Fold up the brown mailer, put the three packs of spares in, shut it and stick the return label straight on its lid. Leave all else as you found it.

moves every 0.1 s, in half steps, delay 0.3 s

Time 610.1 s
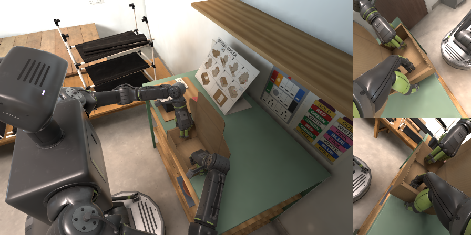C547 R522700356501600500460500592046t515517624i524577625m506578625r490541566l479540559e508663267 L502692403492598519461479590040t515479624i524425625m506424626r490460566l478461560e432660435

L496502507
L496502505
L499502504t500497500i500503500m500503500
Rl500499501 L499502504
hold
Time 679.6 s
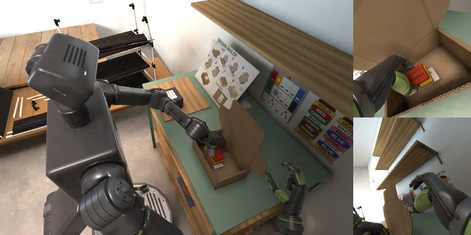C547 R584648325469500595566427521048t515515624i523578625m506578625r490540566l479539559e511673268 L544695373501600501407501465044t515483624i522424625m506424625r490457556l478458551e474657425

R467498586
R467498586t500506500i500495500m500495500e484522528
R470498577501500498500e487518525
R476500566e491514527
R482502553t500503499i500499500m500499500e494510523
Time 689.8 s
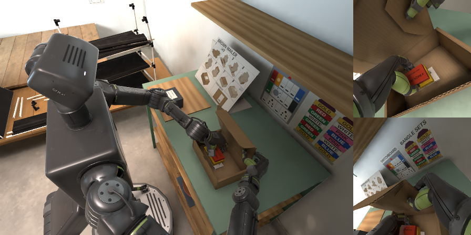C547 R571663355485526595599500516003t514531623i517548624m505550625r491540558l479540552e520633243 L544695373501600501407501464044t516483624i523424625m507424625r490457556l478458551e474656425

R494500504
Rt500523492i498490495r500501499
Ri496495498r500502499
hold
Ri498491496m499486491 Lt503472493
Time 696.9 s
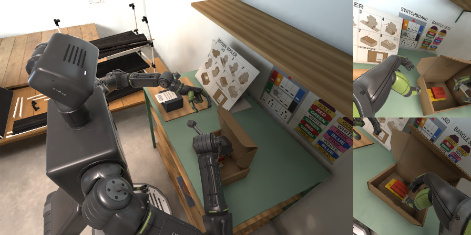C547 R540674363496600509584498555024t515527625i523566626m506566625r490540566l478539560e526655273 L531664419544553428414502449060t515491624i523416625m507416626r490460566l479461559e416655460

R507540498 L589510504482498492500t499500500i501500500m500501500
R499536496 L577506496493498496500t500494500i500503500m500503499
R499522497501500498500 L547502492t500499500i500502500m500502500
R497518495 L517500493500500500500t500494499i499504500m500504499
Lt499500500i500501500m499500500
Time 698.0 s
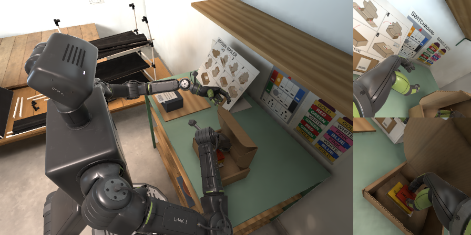C547 R545689373500600500582500557024t515527624i524566625m506566625r490540566l478539560e525659284 L558667428552526419416500446046t515484624i524423625m506423625r490460566l479461559e437665450

hold
L504504474
L508508452
L492506447e492500504
Ri500501500 L471504459
R497518495500500500500 L454508468
L447510468500500500500
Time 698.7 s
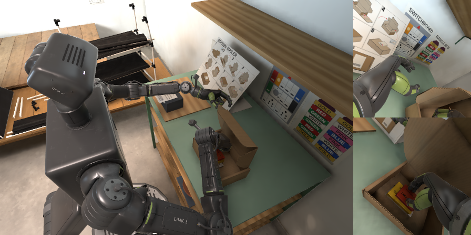C547 R545689373500600500582500557024t515527624i524566625m506566625r490540566l478539560e525659284 L559668422552526419416500446046t515484624i524423625m506423625r490460566l479461559e438666449

Rt501501500 L451512463
L459512457t499502501
L471510448t499503501
Ri499500501 L483504442500500500500t499505501
L504492442
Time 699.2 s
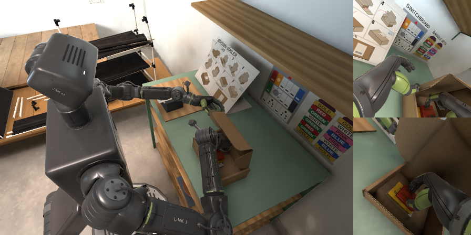C547 R545689373500600500582500558024t514527624i524567625m506566625r490540566l478539560e525659284 L547670413553526419416500445043t516481624i524423625m506423625r490460566l479461559e428668451

Rt502500501 L524480447t499507500
L540472456t499506500
L549470466
Ri500501500 L553476473
L553482480t502496500i500505500m500504500
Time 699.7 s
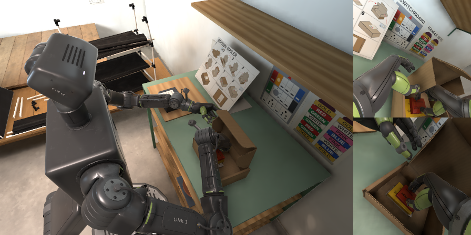C547 R545689373501600501582499558024t514527624i523566626m506566625r490540566l478539560e525659284 L547669399552526419416500446046t514484624i524423625m506423625r490460566l479461559e429676442

Rt503500500 L536490487t502494500
L515494492t502499500i500505500m500504500
L501498496t502500500i500505500m500504500
R497518495 L495498496i500505500m500504500
L493500496i500505500m500504500
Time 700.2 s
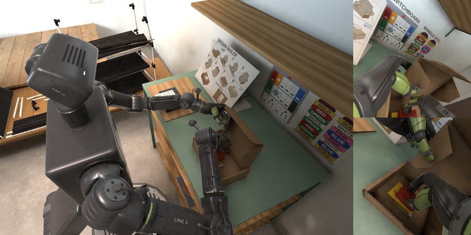C547 R545689373500600501582499558024t515528624i523567626m506566625r490540566l478539560e525659284 L559665394552526419416500446043t513485624i524427625m506426625r490460566l479461559e442676436

L495498496i500505500m500504500
L495498496i500505500m500504500
L493498496i500505500m500504500
L494500494i500499500m500504500
L494500492i500499500m500504501
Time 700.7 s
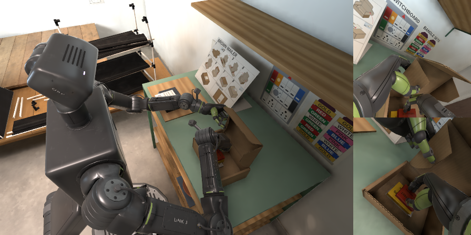C547 R545689373500600501582499558024t515527624i523567626m506566625r490540566l478539560e525659284 L557665393552526419416500446038t514486624i524435626m506433625r490460566l479461559e442677435

Ri501500499 Lm500504500
Lt501487499i499507498m500504498r500500499l500500499
Ri501500500 L499498497t502476496i498512497m499508496r500500497l500500497
Rt502499501i500500501 Lt503469493i498515495m499512494
Lt502478494m499511495r500500497
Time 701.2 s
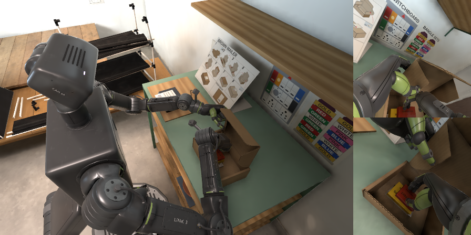C547 R545689373500600500582500558023t515528624i524566625m506566625r490540566l478539560e525659284 L556665392552526419416500446034t514485624i524436625m506437626r490460566l479461559e441678435

Rt501499501i499500500 Lt501485496i498513496m500514495r500500497l501499498
Li498511497l501499498
Lt501488496i498512496m499513495r500500497l501499498
Lt501484495i498513496m498513495r500500497l500500498
Lt501483494m498513494l500500498
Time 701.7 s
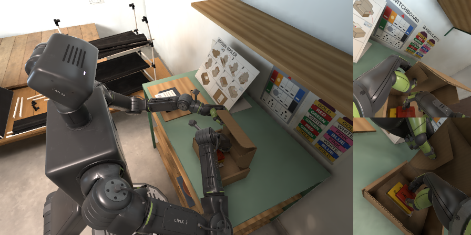C547 R545689373500600500582500558023t516528624i524566625m506566625r490540566l478539560e525659284 L556665391552526419416500446004t515465622i522447623m507445623r490460561l479460556e441678435

Lt501482494i499513496m500514494r500499498l500500498
Rt501498500 Lt502481493m502514493r500499498l500499498
hold
hold
Lt503478492i496509495r499499499l500499499
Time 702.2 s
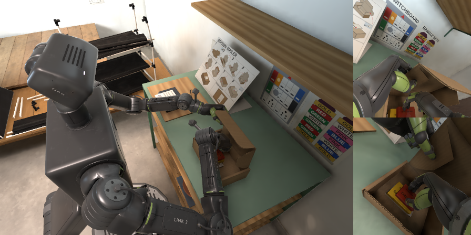C547 R545689373500600500582500558023t516528624i523566625m506566625r490540566l478539560e525659284 L556664392552526419416500446003t513467623i523451624m501448624r490460558l479460553e441678435

Rt500499500
Rt500504500i500499500m500498500l501500499
Rt500509498i500497499m500496498r500500497l501500497 Lt503479492i498510495m504513492r500498500
Rt501510498i500496499m500495498
Rt501509498r500500497l501500497
Rt501506499m500499500r500500497l501500497
Rm500501501
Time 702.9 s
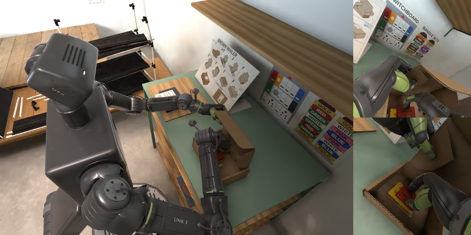C547 R545689373500600500582500558020t515529624i523565625m506564624r490540564l479539558e525659284 L556664392552526419416500446003t513468623i523451624m502448624r490458556l478458551e441678435

Rt501503500i500501501m500502501r500500497l500500498
Rt501502500m500502501r499501498l500501498 Lt501479492m503514491
Rt501501501i500502501m500502501l500501499
Ri500503501r499501501l500501500
Rt500500501l500500502 Lt501484495i497508496m501511493
Rm500501500r500500503 Lt500495499i499503499m500504498
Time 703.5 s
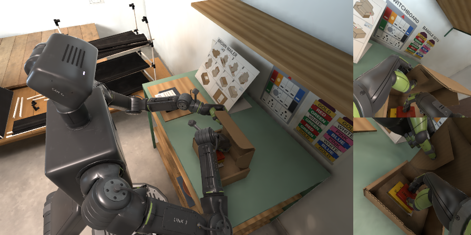C547 R544689373500600500582500558017t515530623i523562624m506563624r491540559l479539554e525659284 L556664392552526419416500446003t513468623i524452624m503448624r490457556l478458551e441678435

Rt500499500i500502500l500500502 Lt500501500i500499500m500499500
Rm500501500r500500503l500500502 Lt500503500i500497500m500497500
Lt500505500i501494500m500495500
Rl501499502 Lt501506501i502487501m500490501r500502503l500502503
Ri501502501r500500501 Lt502505501i500485500m502489500r500501503l500501503
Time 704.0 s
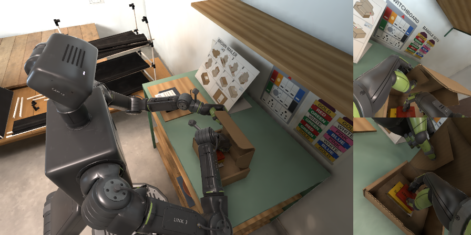C547 R545689373500600500582500558020t515529624i523563625m506565625r490541562l479540556e525659284 L556664392552526419416500446005t513469623i524451624m503448624r490457556l478458551e441678435

Li498487500m504490500r500502506l501502506
Rt500501500 Lt502505501i498493500m503494500r500501504l500501504
Rl500500499 L501498504t502504501i499498501m502498501l500500503
L494500511t502506501i500499501m501498501r500500502l500500502
Rt500500501 L473500525r500500502
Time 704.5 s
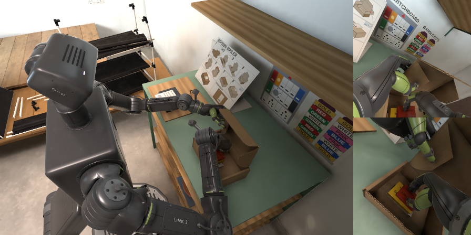C547 R545689373500600500582500558021t515529624i523564625m506565625r490541564l479539558e525659284 L556665392552526419416500446027t514476624i525434624m504434625r490458560l478460554e441678435

L450502536t501502500m500499500r500500502
Rl500500501 L442502548t500500499r500500502l501500501
Ri500502500 L446502556t499494499l501501501e436472553
Rt500499500 L449502559t499491499i500503499m500503499e437462555
L451502560t500486498i499506499m500506498r500500498l500500498e438456553
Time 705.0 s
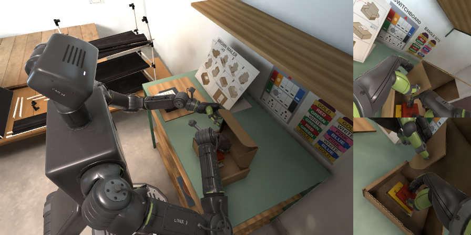C547 R545689373500600501582500558021t515529624i524564625m506565625r490541564l479539557e525659284 L549665398552526419416500446038t516483625i524431626m506429626r490459564l478460558e431677441

L455500559t500497500i500499500m500499500r500501501l500500501
Rm500501500r500500501 L458500556m500498501l500500501
Rt500501500m499500500r500499500 L473500535t499504501
Rt501503500i500499500m500499500r500500499l501501499 Li500499500m500499500
Rt501504500r500500497l501501498
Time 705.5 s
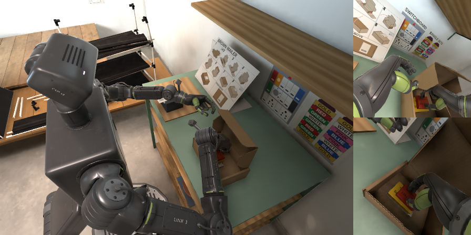C547 R545689373500600500582500558021t515529624i524565625m506565625r490541564l478539558e525659284 L536666412553526419416500445022t516472623i523434625m506434624r490460564l479461558e418668452

Rl501500497
Rr500500497l500500498
Rt500502500r500501498
R497502497t501500500i500501500m500501500r500501500 L516504514501498509500t500512500i500488500m500488500
R491478497l500500501 L544516540501494522500t500524500i500476500m500476500
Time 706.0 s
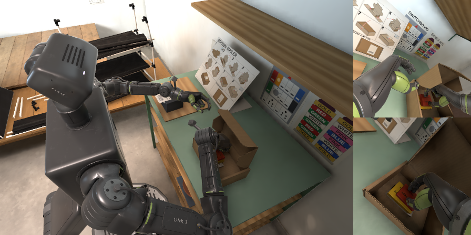C547 R545689373500600500582500558020t515530624i524565625m506564625r490540562l479540556e525659284 L533666417553526419416500446030t515475624i524431625m506431625r490460566l479461560e413663456

R477452494t500499500r500500502 L567524552503492528500t500528500i500475500m500473500
R458432488t500497500i500502500m500502500r500500502l500500502 L577530549506496527500i500483500m500481500
R443424481t500488501i500511501m500511501r500500502 L581532535510500522500i500491500
R437420479t500478501i500521501m500521501r500500502l500500502e516472514 L586536520512504515500
R446414484499502502500i500518500m500518500r500500502e523458527 L583540496512508508500
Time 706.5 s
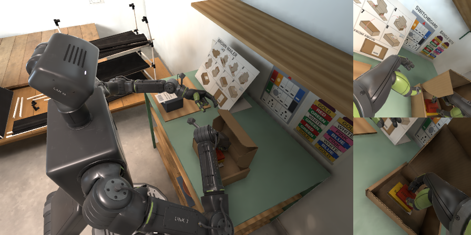C547 R541683372500600500582500557021t515530624i524565625m506565625r490541562l478540556e527657285 L543670425551535421419488442079t515500625i524406626m506406626r490460566l479461560e426662455

R466402495499504504500e534428532 L575544470511512504500
R480394504499504504500r500499501l501500501e538396532 L562544447508514503500
R483392507499504502500r500499501e534380526 L545542427504514501500
R492396510499508504500e525372521 L535534413501512498500
R511402516496512505500e515372520 L530526404499510497500
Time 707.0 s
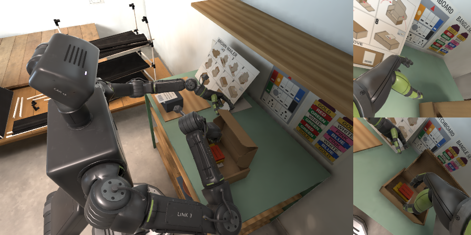C547 R529663369500600500583500556062t515509625i524586625m507586625r490541565l478540558e531647289 L563680427542546421417484447090t515506624i524400626m506401626r490460566l479461560e446662448

R535412527496516507500e503378518 L528518402498510499500
R558424536496518507500e494390519 L530512403498510499500
R576452538498516506500e489418520 L521510418498506499500
R587486535499514504500e492460516 L503506446498504499500
R592510533499510504500e496494524 L492502472
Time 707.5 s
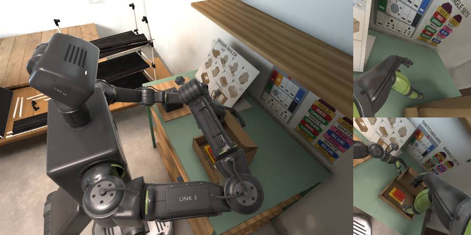C547 R531637373496600498587505549064t515507625i524586625m507586625r490540566l479540559e537614295 L573689405532546417411484457090t515506624i524400626m506401626r490460566l479461560e460665436

R590522532499508502500 L493498489
R572534524498506499500
R540544513
R511538504
R501518498
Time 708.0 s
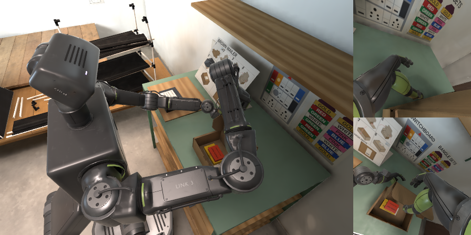C547 R555634384490599496592511537064t515507625i524586625m507586625r490540566l479540559e535605304 L576691392529544415410484461090t515506624i524400626m506401626r490460566l479461560e463666430

hold
hold
hold
hold
Rt499500499
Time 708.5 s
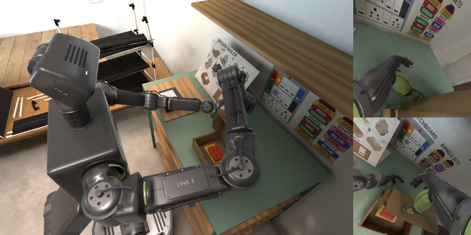C547 R559640385490599496593510536064t515507625i524586625m507586625r490540566l479540559e535608304 L575691392529544415409484461090t515506624i524400626m506401626r490460566l479461560e463666430

R499500497
R499500496 L496496499
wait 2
Rt500500501
R494500498t500504501i500496500m500496500
R477512492t501509500m500497500
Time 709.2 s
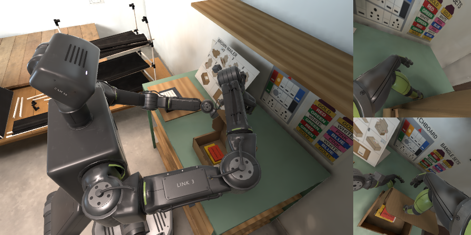C547 R559640385491599496593510536064t515507624i524586625m507586625r490540566l479540559e535608303 L575691392529544415410484461090t515506624i524400626m506401626r490460566l479461560e463666430

R461524485t501518498i499492500m500493499r500500498l500500498
R451530482t502527495i499488499m499488497r500500497
R449532481t500495500i500501500m500500501r500500501l500499501
R453538482t500485501m500504501l500500502e503518484
R459542484t500478503r500500502e503518486
